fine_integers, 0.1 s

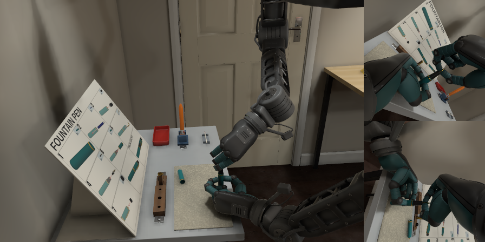R 225 -19 95, 59 -30 -75, 51 86 6, 0, tips 16 37 106, 19 51 107, 7 44 63, -10 43 56. L 216 -28 48, 16 -99 0, -99 -16 1, 3, tips 18 -34 106, 18 -58 108, 6 -45 63, -10 -43 56. Base. Camera 309 643 559, 0 -90 -44, -100 3 -6
22528,-1879,9498,6660,23373,-1720,0,1618,3744,10608,1933,5121,10671,673,4449,6289,-1003,4343,5576,21572,-2758,4828,13304,-11177,13257,286,1845,-3378,10573,1823,-5808,10842,613,-4521,6316,-995,-4312,5605,0,0,0

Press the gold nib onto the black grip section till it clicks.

22408,-2027,9387,6612,23363,-1813,0,1932,5240,9684,2237,3743,9851,669,4455,6288,-1002,4351,5579,21601,-2736,4773,13304,-11174,13248,0,1766,-3833,10331,1948,-5225,10550,614,-4529,6318,-994,-4320,5607,1,13,0
